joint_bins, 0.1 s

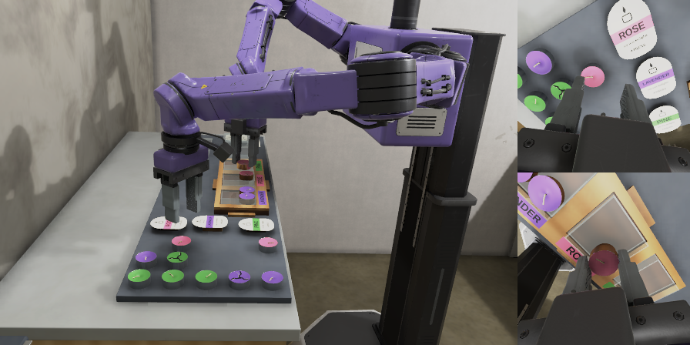R joints 122 5 52 101 -41 -65 34, 421 20 82, 0 -1 -100, 86 -51 0, 35. L joints 98 55 72 88 -56 -95 21, 554 314 83, 0 -1 -100, -65 -76 1, 46. Torso joints 738. Base. Camera 493 1081 454, -10 -93 -36, -100 9 4

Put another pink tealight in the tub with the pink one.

127 126 128 126 129 127 128 88 124 122 130 109 130 128 115 126 127 128 128 128
